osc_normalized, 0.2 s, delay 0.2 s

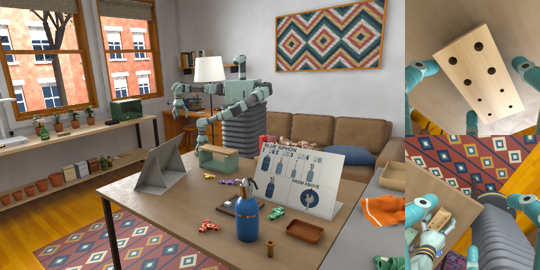R 419 -391 298, 2 1 -100, -100 5 -2, 100, tips 0 -58 147, 51 29 146, -51 29 146. L 463 -136 28, 1 0 -100, 98 -21 0, 104, tips 0 65 146, 49 -29 147, -50 -30 146. Base. Camera 2078 1041 705, -78 -57 -26, -57 82 -7

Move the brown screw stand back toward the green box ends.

[0.000, 0.000, 0.000, 0.000, 0.000, 0.000, -0.42, 0.000, 0.000, 0.000, 0.000, 0.000, 0.000, 0.000, 0.000, 0.000, -0.003, -0.002, 0.073, 0.000, 0.000, 0.000, -0.41, 0.000, 0.000, 0.000, 0.000, 0.000, 0.000, 0.000, 0.000, 0.000, 0.000, 0.000, 0.000]
